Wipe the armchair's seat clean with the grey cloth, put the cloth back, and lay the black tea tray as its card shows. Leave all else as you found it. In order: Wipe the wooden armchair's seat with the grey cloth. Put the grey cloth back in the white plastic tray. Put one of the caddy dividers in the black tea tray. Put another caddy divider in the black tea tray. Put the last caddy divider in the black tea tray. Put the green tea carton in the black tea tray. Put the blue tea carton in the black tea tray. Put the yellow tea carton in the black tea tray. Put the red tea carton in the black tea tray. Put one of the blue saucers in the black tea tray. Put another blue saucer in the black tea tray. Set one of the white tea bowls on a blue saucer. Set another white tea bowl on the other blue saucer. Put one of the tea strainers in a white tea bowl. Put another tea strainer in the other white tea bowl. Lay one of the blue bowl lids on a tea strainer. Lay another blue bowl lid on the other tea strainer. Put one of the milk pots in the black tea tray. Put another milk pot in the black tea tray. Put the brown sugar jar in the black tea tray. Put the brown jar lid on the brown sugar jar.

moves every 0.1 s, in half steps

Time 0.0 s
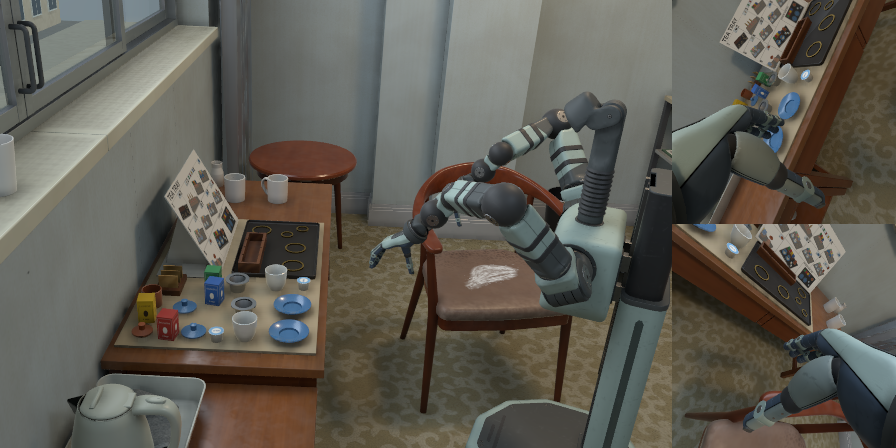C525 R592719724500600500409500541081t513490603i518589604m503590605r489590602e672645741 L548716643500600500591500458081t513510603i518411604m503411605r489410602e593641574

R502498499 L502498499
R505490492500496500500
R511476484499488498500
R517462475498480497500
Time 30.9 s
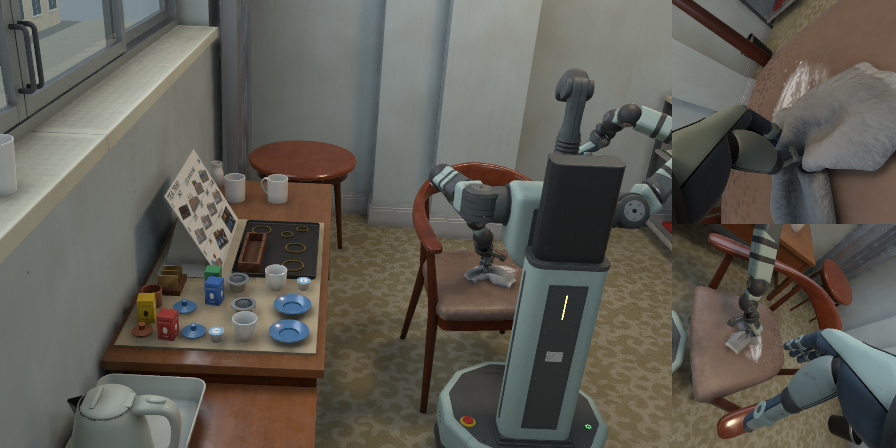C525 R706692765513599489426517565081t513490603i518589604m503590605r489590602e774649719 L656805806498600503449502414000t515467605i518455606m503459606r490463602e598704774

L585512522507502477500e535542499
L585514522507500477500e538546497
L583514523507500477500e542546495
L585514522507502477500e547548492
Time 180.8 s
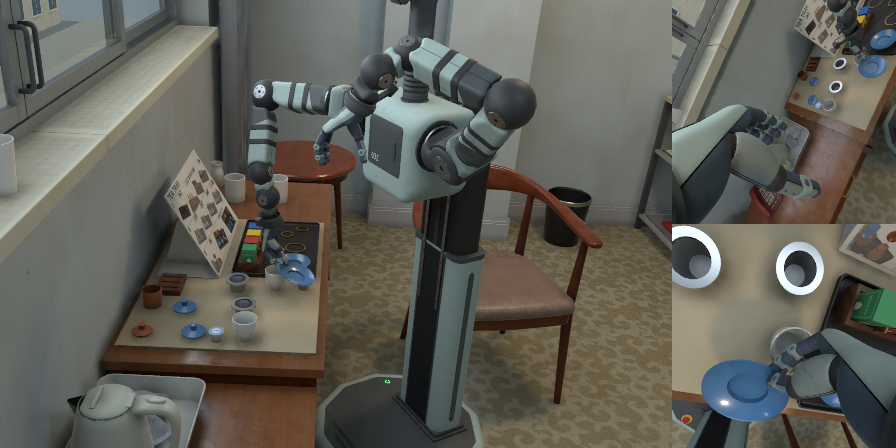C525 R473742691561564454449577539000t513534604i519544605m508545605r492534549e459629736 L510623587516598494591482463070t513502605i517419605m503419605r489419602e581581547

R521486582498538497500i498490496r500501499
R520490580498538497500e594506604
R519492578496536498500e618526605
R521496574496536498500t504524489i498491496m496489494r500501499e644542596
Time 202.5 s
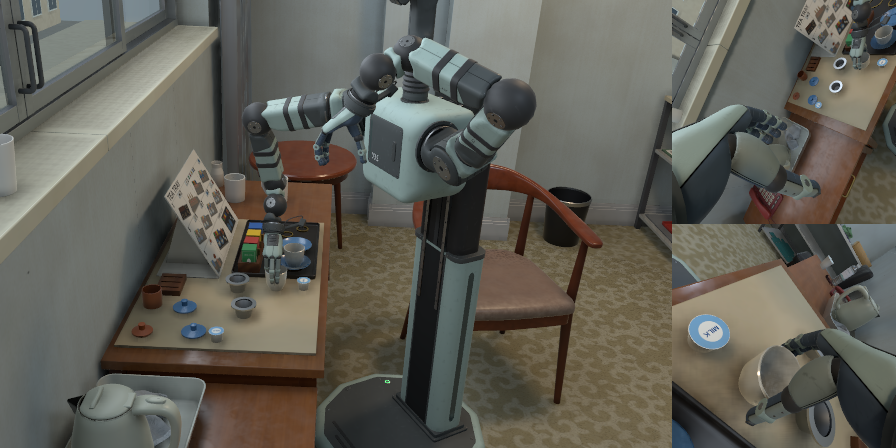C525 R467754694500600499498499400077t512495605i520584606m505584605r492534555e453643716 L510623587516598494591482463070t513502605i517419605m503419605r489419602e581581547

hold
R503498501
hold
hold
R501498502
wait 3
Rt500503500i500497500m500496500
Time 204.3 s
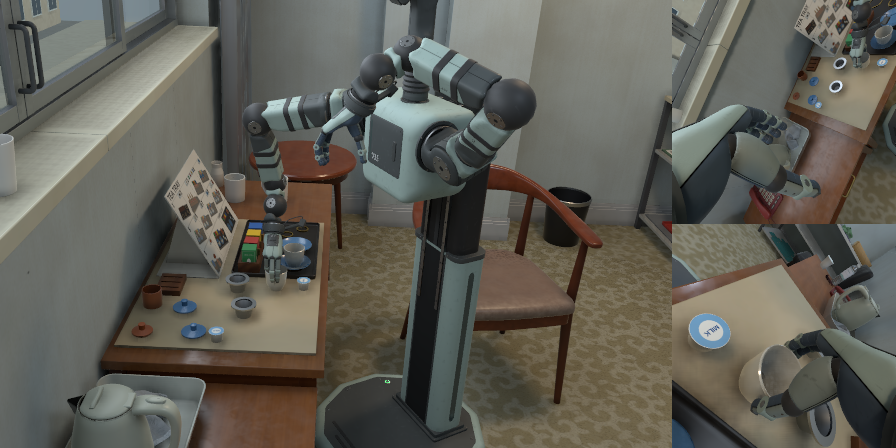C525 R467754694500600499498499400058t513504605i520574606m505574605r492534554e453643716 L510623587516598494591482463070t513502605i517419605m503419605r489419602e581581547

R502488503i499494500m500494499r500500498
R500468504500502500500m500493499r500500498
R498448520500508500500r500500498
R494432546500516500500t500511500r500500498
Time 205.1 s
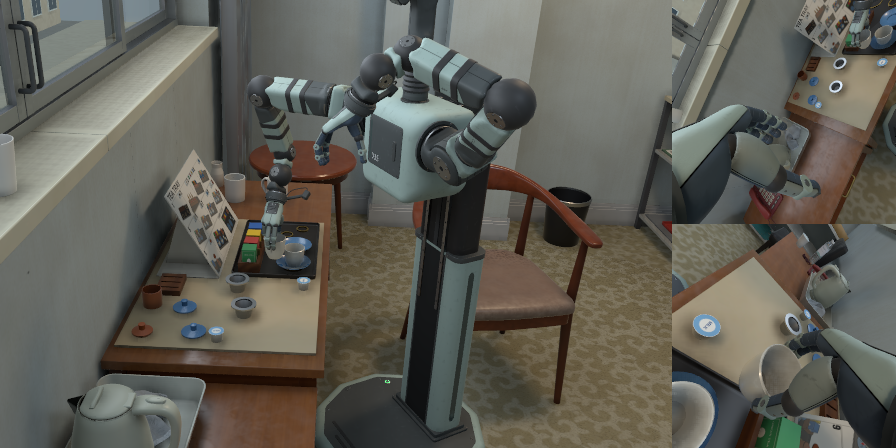C525 R465734713500600499475499403057t513505605i520574605m505574605r492534550e456625730 L510623587516598494591482463070t513502605i517419605m503419605r489419602e581581547

R514466605500538500500r500501498
R522484607501538502500
R531506606502538499500
R540524600502538499500
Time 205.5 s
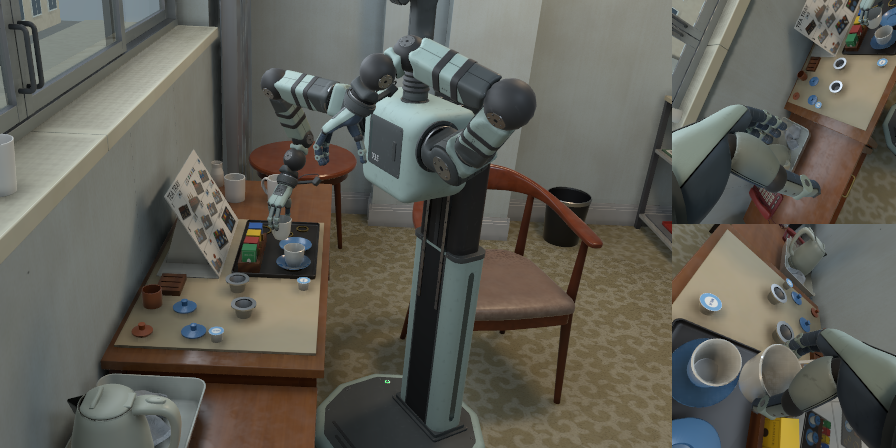C525 R468730735500600499449500414057t513505605i520574605m505574605r492535548e465624744 L510623587516598494591482463070t513502605i517419605m503419605r489419602e581581547

R544540593500536500500r500501499
R547552582501532502500
R543552565501524502500
R536544546500518500500
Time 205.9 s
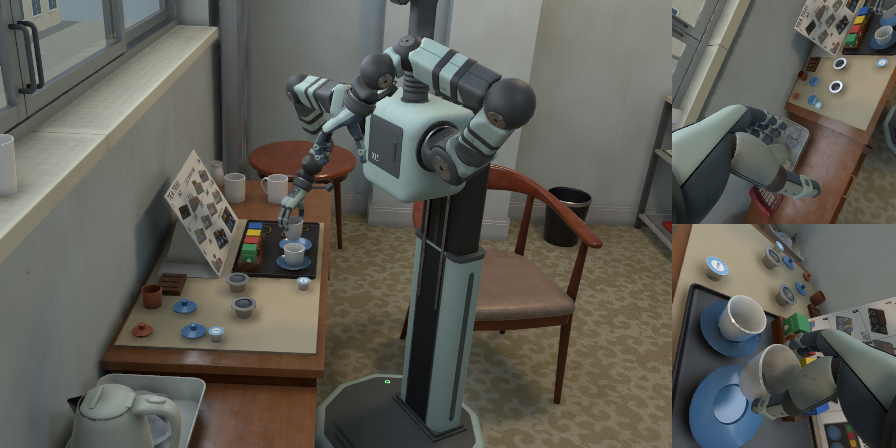C525 R476739751500600500432500426057t513505605i520574605m505574605r492536547e483632761 L510623587516598494591482463070t513502605i517419605m503419605r489419602e581581547

R523528526500510500500
R510512508
R503502501
hold
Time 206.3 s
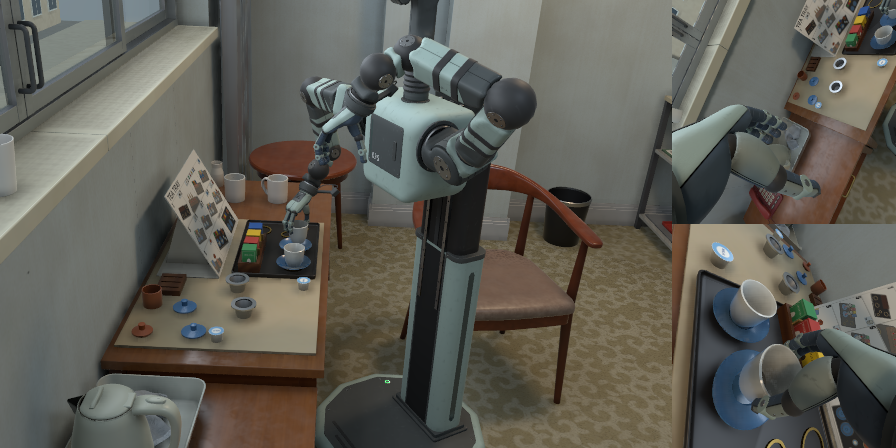C525 R480744756500600500428500431057t513505605i520574605m505574605r492536547e491634765 L510623587516598494591482463070t513502605i517419605m503419605r489419602e581581547

hold
hold
hold
hold
R502496496
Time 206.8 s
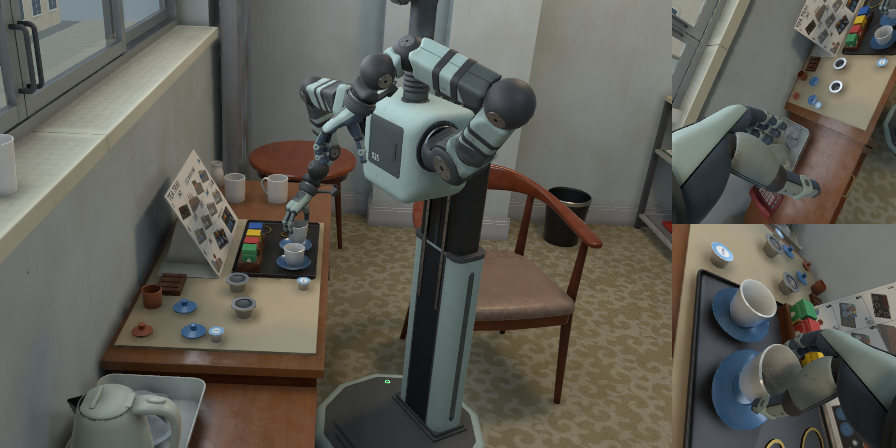C525 R480744756500600500428500431057t513505605i520574605m505574605r492536547e491634765 L510623587516598494591482463070t513502605i517419605m503419605r489419602e581581547

hold
R502498499
hold
hold
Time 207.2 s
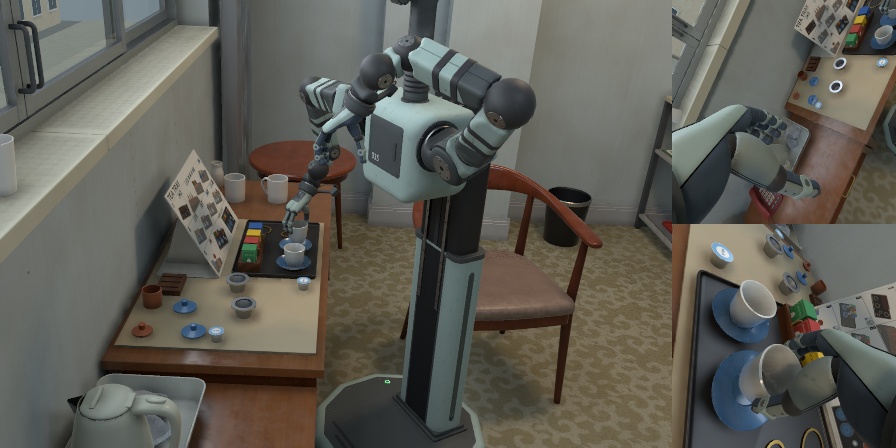C525 R480744756500600500428500431057t513505605i520574605m505574605r492536547e491634765 L509623587516598494591482463070t513502605i517419605m503419605r489419602e581581547

R498504504
R495510508501500502500
R497526507
R501536502
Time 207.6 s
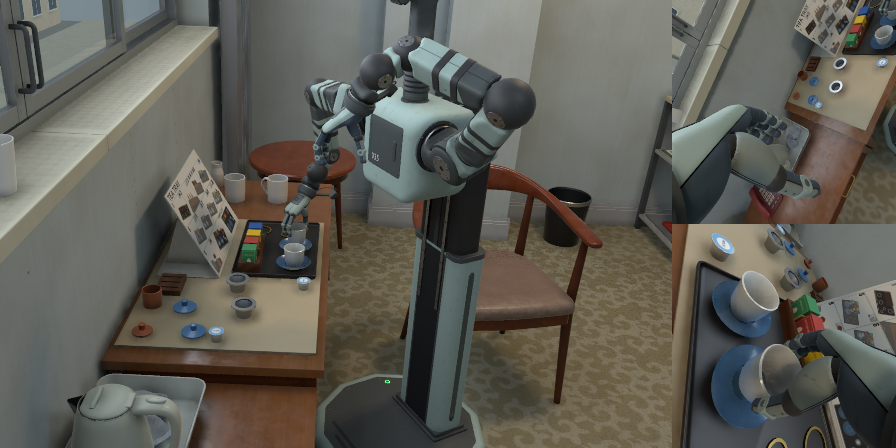C525 R479748757499600500428500431057t513505605i520574605m505574605r492536547e495635767 L509623587516598494591482463070t513502605i517419605m503419605r489419602e581581547

R502526499
R502508499
R502500499
hold
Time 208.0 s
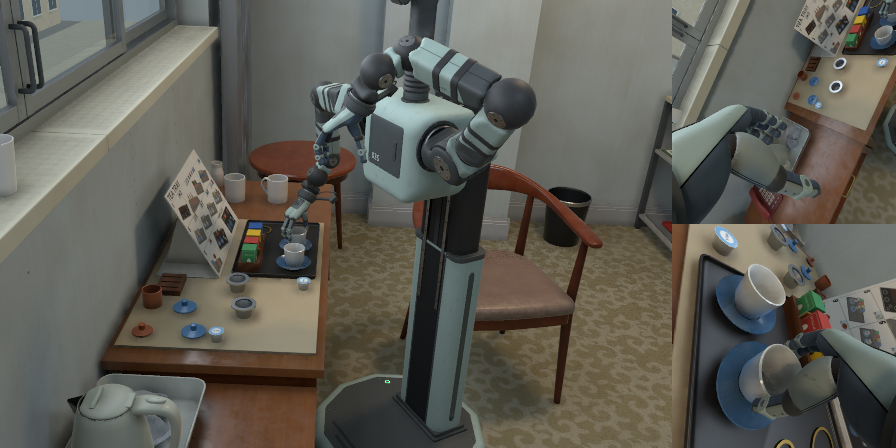C525 R479751757499600500428500431057t513504605i520574605m505574605r492536547e499638768 L510623587516598494591482463070t513502605i517419605m503419605r489419602e581581547

Rt499508500i499496500m500495500
Rt500503500i500499500m500498500
Rt500499500i500501500m500501500
hold
Rt500499500i500501500m500501500
Ri500501500m500501500
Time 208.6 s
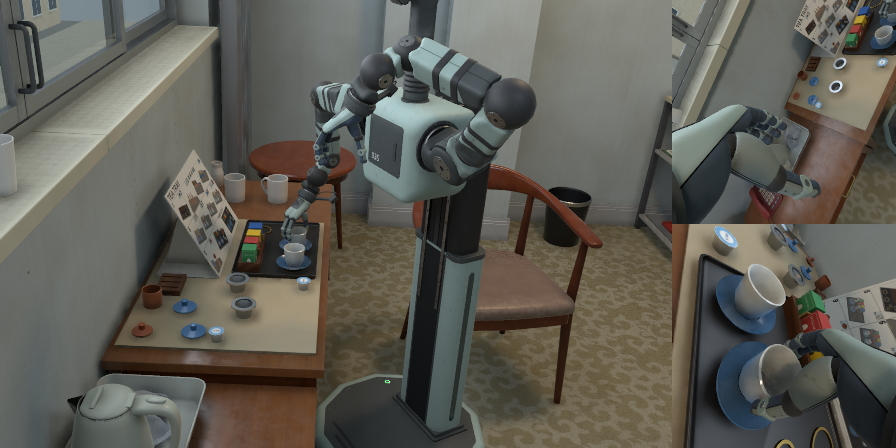C525 R479751757499600500428500431061t512502605i520576605m505576605r492536547e499638768 L510623587516598494591482463070t513502605i517419605m503419605r489419602e581581547

Rt500497500i500503500m500503500
Rt500492500i500507500m500507500r500499502
Ri500507500m500507500r500499504
Rt500496500r500499504
R502496499r500499505
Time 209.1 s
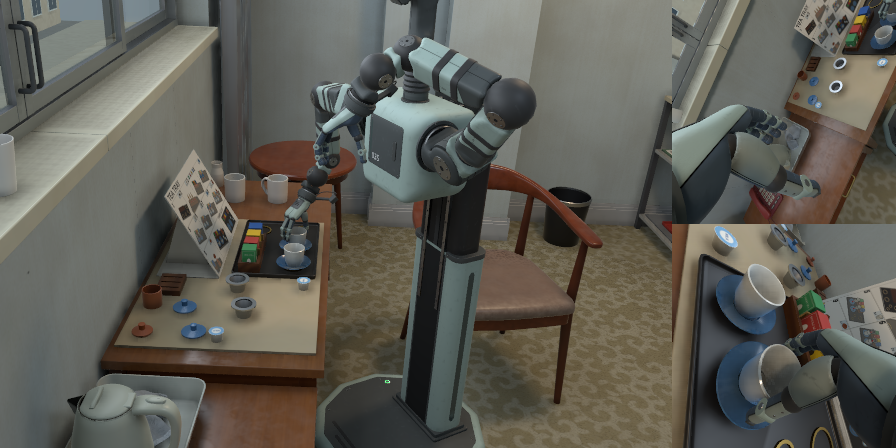C525 R479751757499600500428500431075t512495605i520583605m505582605r492535550e499638768 L510623587516598494591482463070t513502605i517419605m503419605r489419602e581581547

R503480501m500501500r500499504
R503464501r500499504
R502458499
R502462499
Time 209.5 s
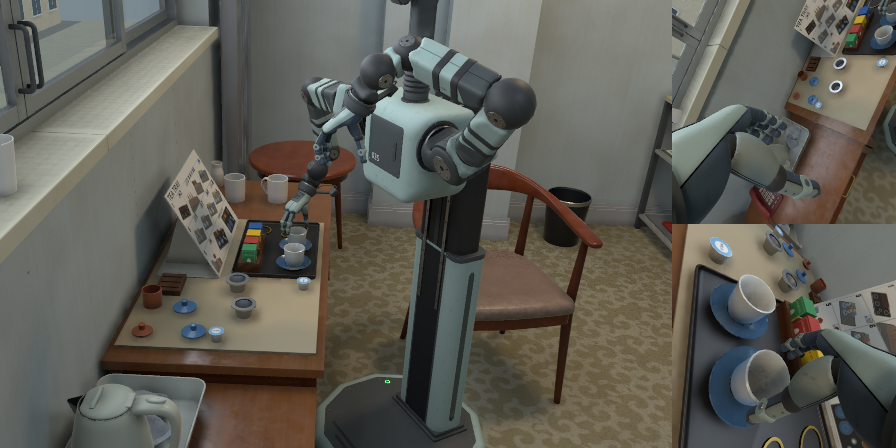C525 R479744757499600500428500431075t512496605i520583605m505583605r492534555e492634766 L510623587516598493591482463070t513502605i517419605m503419605r489419602e581581547

R502476499r500500501
R502490499
hold
R503498501
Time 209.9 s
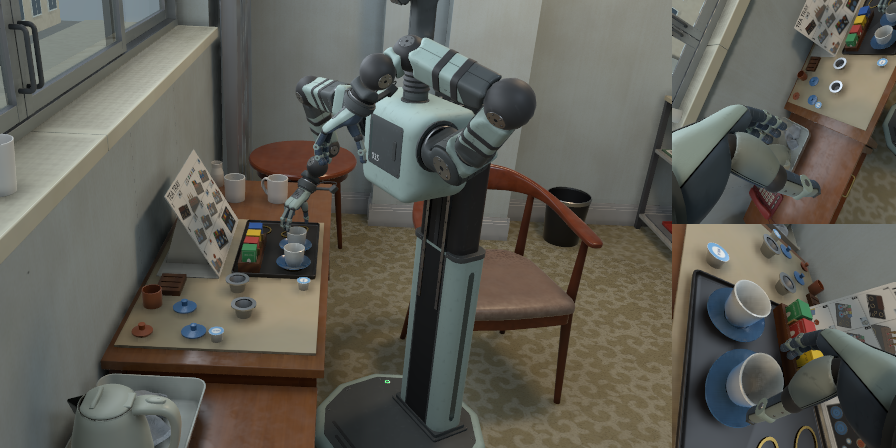C525 R479742757499600500428500431075t512496605i520583605m505583605r492534555e488633764 L509623587516598494591482463070t513502605i517419605m503419605r489419602e581581547

R501498497t500497500i500502500m500502500
R490494480500496500500i500503500m500503500
R478490457500490500500
R463488431500482500500
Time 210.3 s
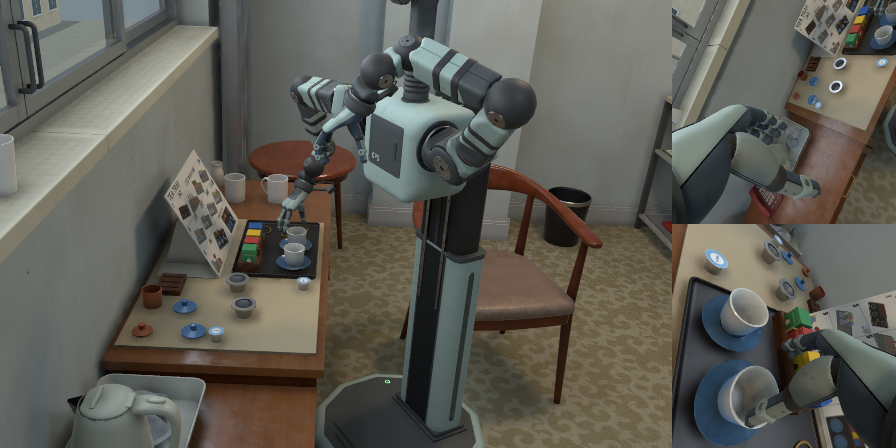C525 R476741751499600500431500427081t512493604i520586605m505586605r492534555e484632761 L510623587516598493591482463070t513502605i517419605m503419605r489419602e581581547

R456486412500476500500
R454486401500470500500
R456490400500468500500
R455496398500466500500
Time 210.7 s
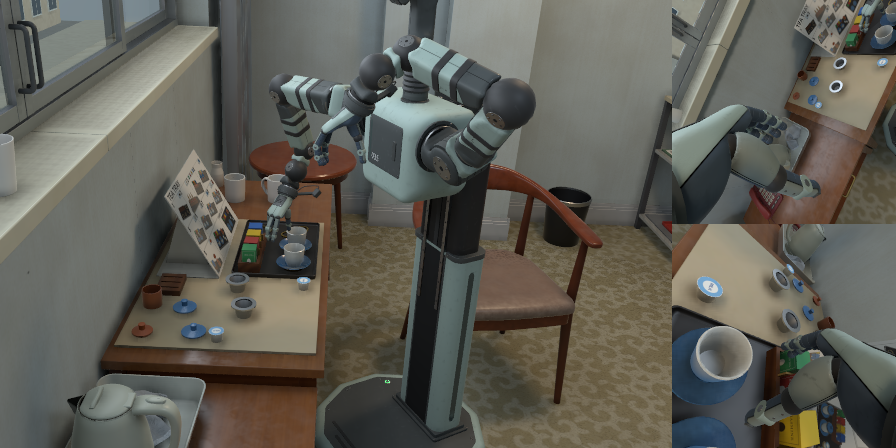C525 R467739733500600500446500416081t512493604i520586605m505586605r492534555e469629749 L509623587517598494591482463070t513502605i517419605m503419605r489419602e581581547

R455500398500464500500e448488436
R451504401500462500500e452492436
R451510403500462500500
R447518408500464500500
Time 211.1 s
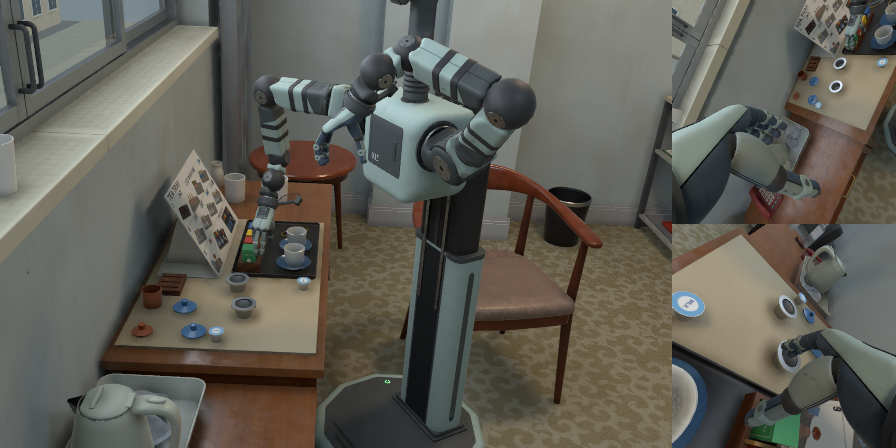C525 R456741710500600500473500404081t512493604i520586605m505586605r492534555e459627735 L510623587516598493591482463070t513502605i517419605m503419605r489419602e581581547

R442526411500466500500
R435532420500470500500
R434536433500474500500
R443532451500480500500
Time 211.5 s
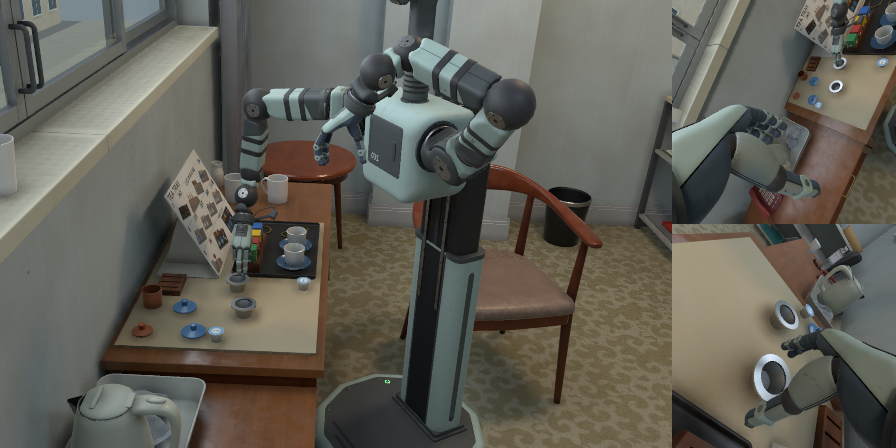C525 R443748694500600500494500400081t512493604i520586605m505586605r492534555e453634721 L509623587516598494591482463070t513502605i517419605m503419605r489419602e581581547

R459524469500488500500
R479512485500494500500
hold
hold
